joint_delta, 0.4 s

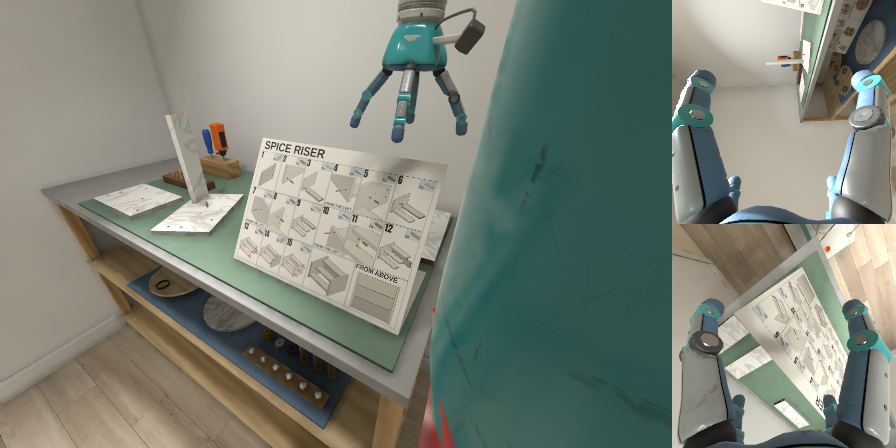R joints 80 126 -89 133 102 -74 11, 245 -490 331, 2 0 -100, 98 19 1, 126, tips 0 -81 118, 80 0 119, 0 80 119, -80 0 119. L joints 36 59 -81 99 68 35 32, 462 172 182, 64 -77 -1, -53 -43 -74, 126, tips 0 86 115, 86 0 115, 0 -86 115, -86 0 115. Torso joints 618. Base. Head -59 30. Camera 122 -78 398, 45 -74 -50, -86 -51 0

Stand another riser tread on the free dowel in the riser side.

R501572500498528472747500t500500500i500500500m500500500r500500500 L500499500499500500501500t500500500i500500500m500500500r501500500 B500500500 E501500
